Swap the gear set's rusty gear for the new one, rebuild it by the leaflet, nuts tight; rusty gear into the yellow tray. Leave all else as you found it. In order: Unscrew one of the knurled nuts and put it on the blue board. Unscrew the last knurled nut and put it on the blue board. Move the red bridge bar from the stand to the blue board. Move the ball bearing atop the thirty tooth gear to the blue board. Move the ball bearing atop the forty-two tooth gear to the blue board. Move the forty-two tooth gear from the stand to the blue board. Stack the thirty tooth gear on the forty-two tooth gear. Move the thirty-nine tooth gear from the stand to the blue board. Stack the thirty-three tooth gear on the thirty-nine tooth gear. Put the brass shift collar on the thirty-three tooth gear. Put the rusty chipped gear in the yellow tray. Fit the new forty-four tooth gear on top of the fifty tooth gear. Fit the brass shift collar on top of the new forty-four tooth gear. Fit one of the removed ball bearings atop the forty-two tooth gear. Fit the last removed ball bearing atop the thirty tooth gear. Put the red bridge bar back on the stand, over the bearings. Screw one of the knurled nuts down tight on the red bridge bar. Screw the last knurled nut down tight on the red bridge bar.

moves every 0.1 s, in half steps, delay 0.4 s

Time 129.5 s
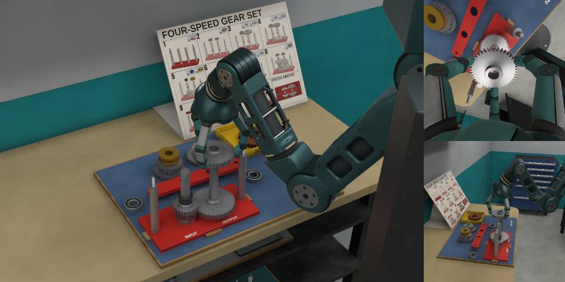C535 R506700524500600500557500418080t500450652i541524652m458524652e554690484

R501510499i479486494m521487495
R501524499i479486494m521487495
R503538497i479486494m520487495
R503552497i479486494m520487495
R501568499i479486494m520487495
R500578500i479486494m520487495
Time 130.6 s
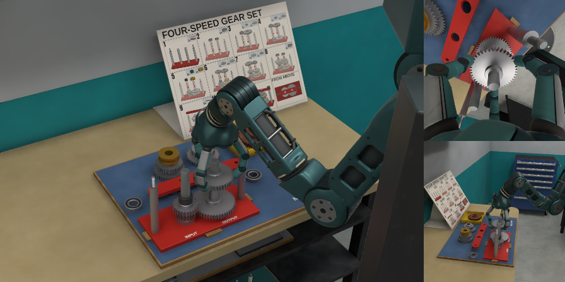C535 R506720524500600500557500418080t500450652i541524652m458524652e565695477

Rt500499500i501500500m499500500
R500502500t500499500m499501500
Rt500499500i501501500m499501500
Rt500498500i502501500m498501500
Rt500494500i506503500m495503500
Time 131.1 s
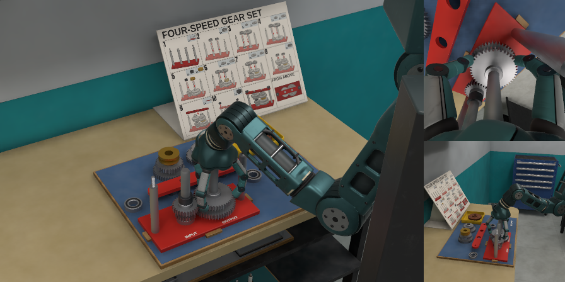C535 R506729524500600500557500418082t500449652i542524652m458524652e567696475

Rt500492500i508505500m492505500
Rt500495500i506504500m494504500
hold
R500496500
R500478500
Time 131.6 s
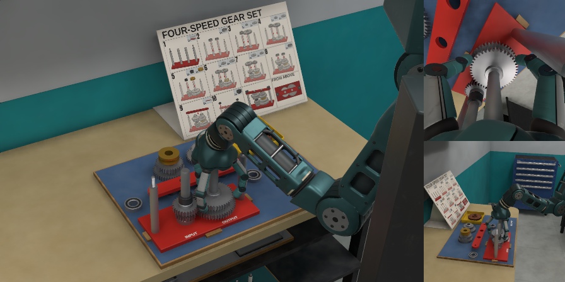C535 R506729524500600500557500418091t500445652i546527652m454527652e567696475

R500456500
R500428500
R500408500t500504500i497498500m503498500
R500404500t500510500i492495500m508495500
R497412503t500513500i489494500m511494500
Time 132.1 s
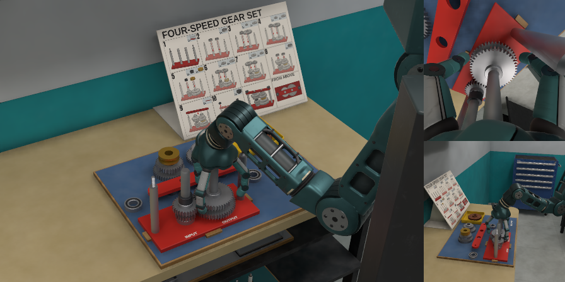C535 R506725524500600500557500418101t500441652i551529652m449529652e566696476

R492436512t500511500i489494500m511494500
R481462526t500501500i498499500m501499500
R463486550t500505499i492496499m508496499
R448502569500502500500t500502500i498499500m502499500
R444522576t500505500i496498500m504498500
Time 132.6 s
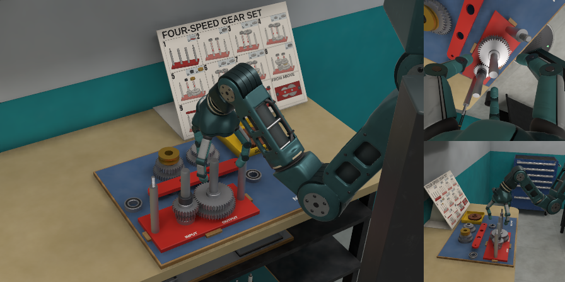C535 R505702524500600501557501418078t500453652i541524652m459524652e555690483

R444540576500502500500t500504500i495497500m505497500
R447552573501502501500t500510498i486492497m514492497
R450556570t500502500i497498500m503498500
R451558569503502503500t500498501i503502501m497502501
R454554563502504504500
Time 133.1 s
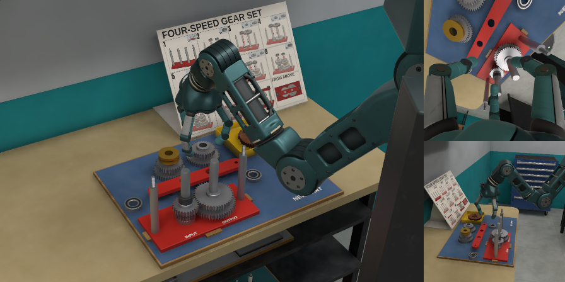C535 R494704539501600499557499418069t500457652i537521652m463521652e547682493

R464542548
R476528532
R488516516501500501500
hold
R500500500
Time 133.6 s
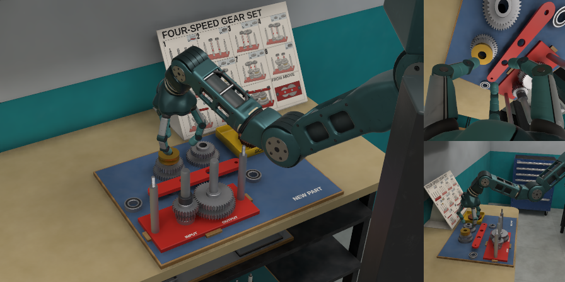C535 R481718557501600499555499416064t500459653i534520653m465520653e540672502

R500500500
hold
hold
R500512500
R500526500
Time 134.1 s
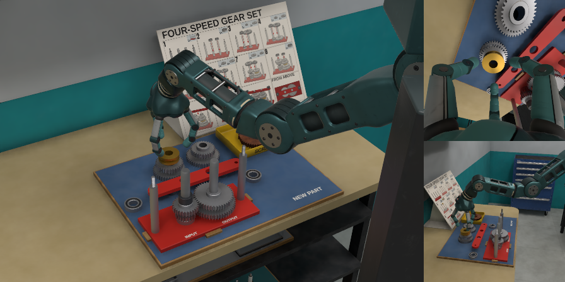C535 R479721561500600500555500416065t500459653i535520653m464521653e539670504

R500536500
R500538500t500503500i497498500m503498500
R500530500t500509500i492496500m508496500
R500520500t500512500i489494500m511494500
Rt500502499i497499499m503498499
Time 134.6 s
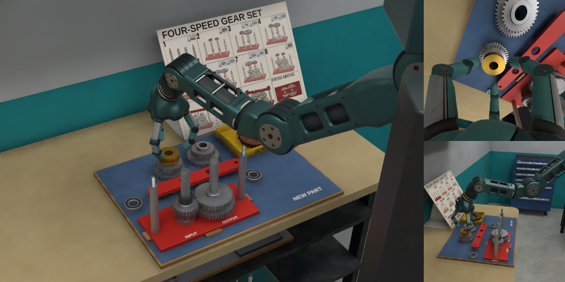C535 R479724561500600500555500416065t500459653i535520653m464521653e539670504

Rt500506498i492495497m508495497
Rt500512496i485491494m515492494
R500500500t500517494i480489491m519489491
Ri482489492m518489492
hold
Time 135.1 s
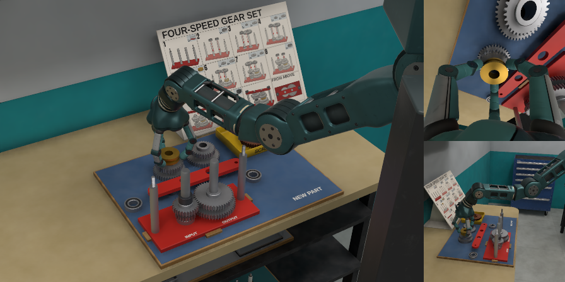C535 R479730561500600500555500416050t500466653i529517653m471517653e539670504

R501496499
R505480494
R512460484
R528442463
R543430444500502500500
R549426434
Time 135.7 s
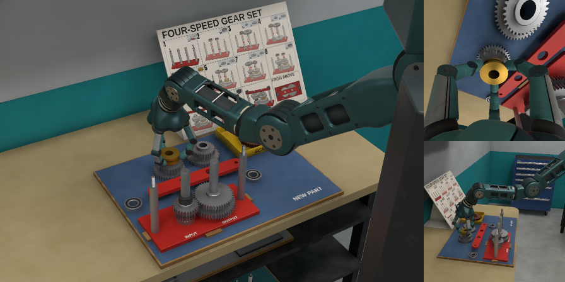C535 R479729560500600500555500416046t500468652i527515651m473515651e539671503

R550426430
R550430430500502497500
R552434428
R556450424499502499500
R557466422497504497500
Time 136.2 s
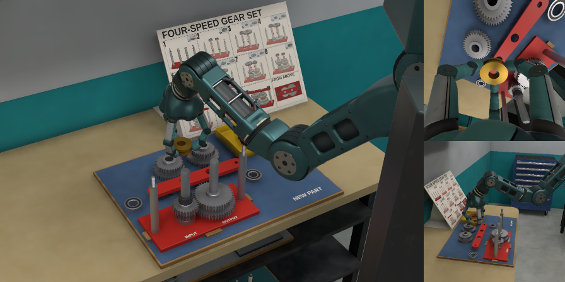C535 R490711546499600500554501416046t500468652i527515651m473515651e547682494

R548482435
R533492454i483489493m517489493
R517498475499500499500i483488493m517489493
Ri483488493m517489493
Ri483488493m517489493
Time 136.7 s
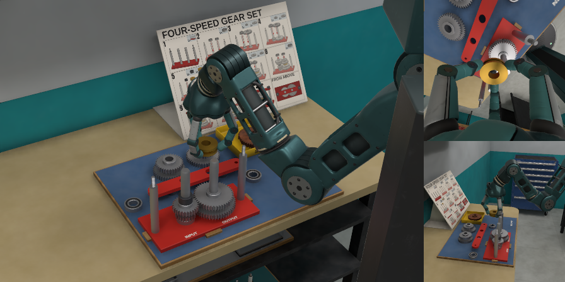C535 R504700526500600501552501414046t500468652i527515651m473515651e552688485

R500498500i483488492m517489492
Ri483488492m517488492
Ri483488492m517488492
R500500500i483488492m517488492
R501514501i483488492m517488492
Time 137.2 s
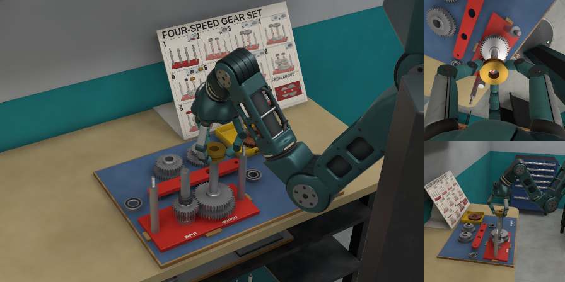C535 R506700524500600500552500414046t500468652i527515652m473516651e554689484

R503530500i483488492m517488492
R503550500i483488492m517488492
R501568499i483488492m517488492
R501580499i483488493m517488493
R500580500i483488493m516488493
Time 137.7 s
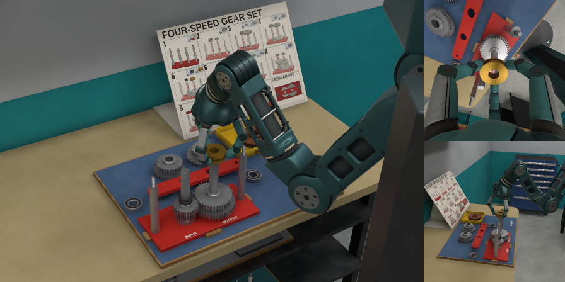C535 R506703524500600500552500414046t500468652i527515652m473515651e555691483

R500560500i483488492m516488492
R501538499t500512496i487490494m513491495
R501516499t500504499i496497499m504497499
R500504500t500499500i501500500m499500500
Rt500499500i501501500
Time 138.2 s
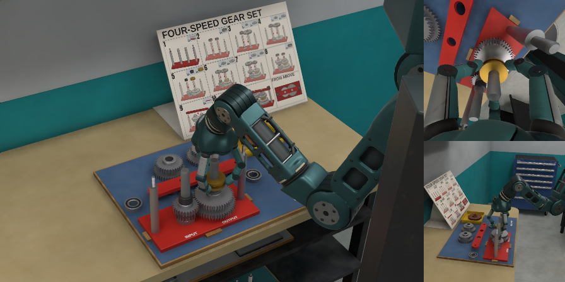C535 R506722524501600500552499414046t500468652i527515652m473516651e564695477

Rt500498500i501501500m499501500
Rt500498500i502501500m498501500
Rt500494500i506503500m495503500
Ri507504500m493504500
Rm495503500
Rt500498500
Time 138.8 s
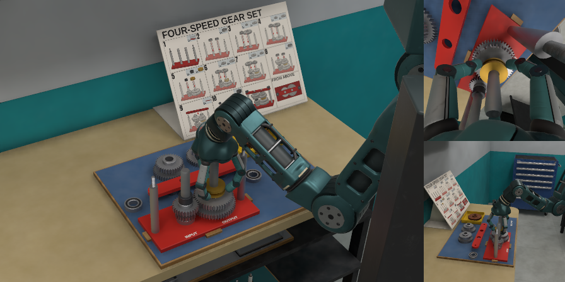C535 R506724524500600500552500414052t500465652i529517652m471517652e565696476

R500496500t500497500i503502500m497502500
R500478500t500493500i506503500m494504500
R500452500
R500424500
R499408501
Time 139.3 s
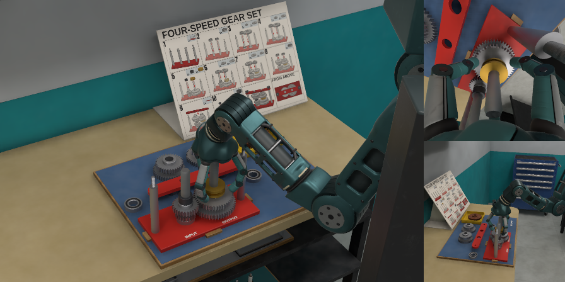C535 R506724524500600500552500414066t500459652i536521652m465520652e565695477

R495414509
R487436520
R468468544
R451496566
R444528576
